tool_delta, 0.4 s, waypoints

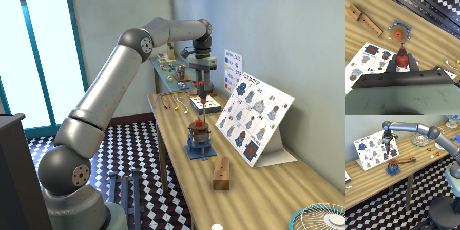R 102 333 1104, -1 100 -1, -65 0 76, 29. Base. Camera 610, -2 38 93, 100 7 0

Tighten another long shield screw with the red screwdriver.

R497502502499499594491
